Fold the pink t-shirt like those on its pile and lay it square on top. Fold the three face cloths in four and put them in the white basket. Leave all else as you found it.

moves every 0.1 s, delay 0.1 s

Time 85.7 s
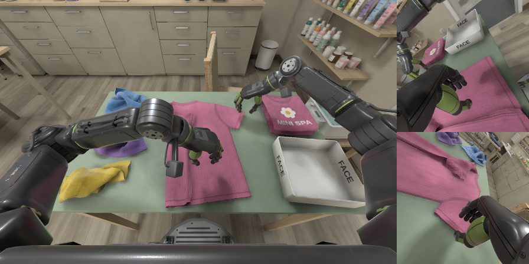C551 R547614366500600500403500525032t515524624i521571625m504570625r487571622l472573609e598567293 L501603301500600500403499476033t515477625i521429626m504429626r487429622l472427610e406580299 E500552

R498502507500489499500 L538511476501506500500
R498503508500489499500 L538516478500505500500
R498504508500488500500 L538520479500504499500
R497505508500489500500 L535522480500504499500
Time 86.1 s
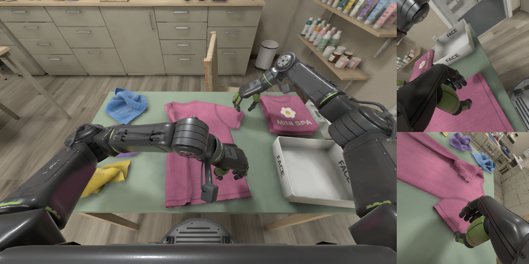C551 R547615370500600499400500508032t514523624i521571625m504570625r487571622l472573609e589567299 L519608291500600500401500485033t515477625i521429626m504429626r487429622l472426610e425584304 E500552

R497504506501492499500 L527519485e526510498
R497503504501494499500 L518513489500502499500
L509506494
R499499499500499500500
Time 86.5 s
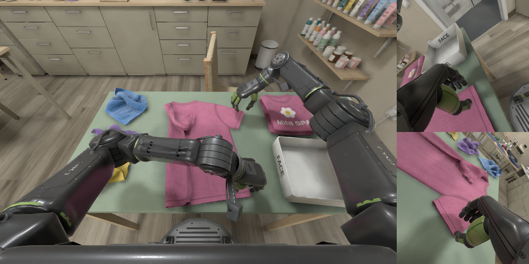C551 R546618373500600500400500494032t514523624i521571625m504570625r487571622l472573609e579566305 L532617284500600500401500490033t515477625i521429626m504429626r487429622l472426610e437589303 E500552

hold
hold
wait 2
R498498498 L498499499
hold
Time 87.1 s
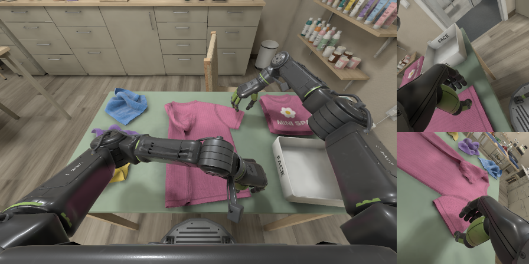C551 R546618373500600500400500493032t514523624i521571625m504570625r487571622l472573609e578565305 L532617284501600500401501490033t515477625i521429626m504429626r487429622l472426610e437590303 E500552

hold
hold
R498503499500500501500 L499504500
R497508499 L500508501500500499500
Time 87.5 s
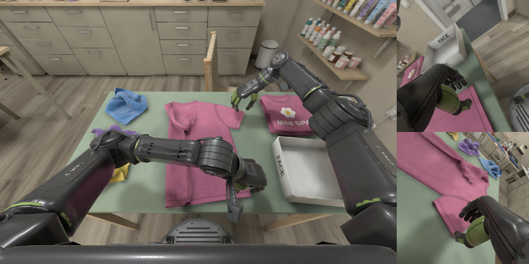C551 R546618373500600500400500493032t514523624i521571625m504570625r487571622l472573609e578565305 L532617284501600500401501490033t515477625i521429626m504429626r487429622l472426610e437590303 E500552

R496510499500500502500 L500510502
R497509499500500502500 L500510502500500499500
R497509499500500502500 L500510501501500498500
R497508499500500502500 L500509501
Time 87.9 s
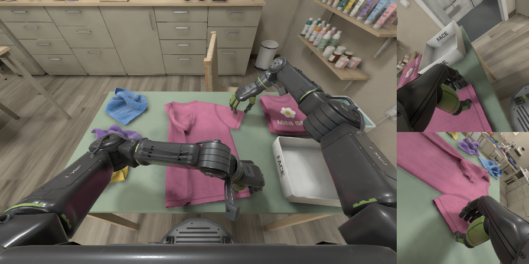C551 R545622374497600500400497493032t514523624i521571625m504570625r487571622l472573609e576567305 L532622285502600500401502490033t515477625i521429626m504429626r487429622l472426610e436592301 E500552

R498504498 L499505500500500499500
R499500498
hold
L500499499
hold
R499500499 L499501499
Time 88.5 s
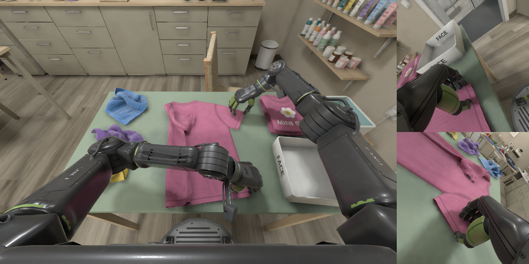C551 R544624374495600500400495494032t514523624i521571625m504570625r487571622l472573609e574569306 L532624285503600500401503490033t515477625i521429626m504429626r487429622l472426610e434594300 E500552

R499501499 L499502499
R498502498 L499502499
R498502498 L499502499
R499503498 L499503499
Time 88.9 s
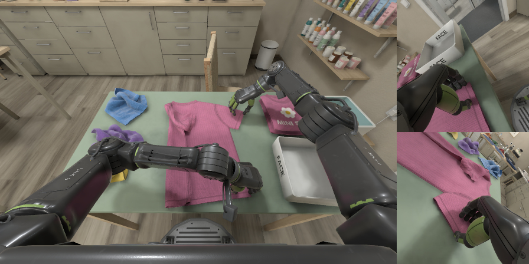C551 R544625374495600500400495494032t515523624i521571625m504570625r487571622l472573609e573569306 L532625285503600500401503490033t515477625i521429626m504429626r487429622l472426610e434594300 E500552

Rt501500501 L499503500
L499504500t501501500
L500503500
hold
